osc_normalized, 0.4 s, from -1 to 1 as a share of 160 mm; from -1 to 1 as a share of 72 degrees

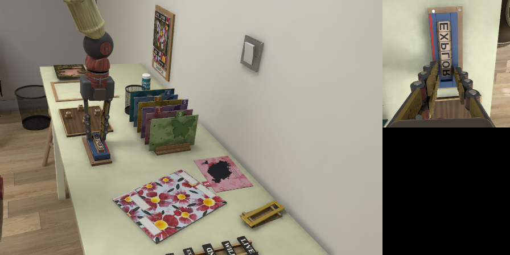R 463 173 51, -4 0 -100, -100 -1 4, 28. Camera 297 -795 596, 41 79 -46, 91 -40 11

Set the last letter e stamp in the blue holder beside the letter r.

[0.040, 0.099, 0.157, 0.000, -0.039, -0.004, 0.57]
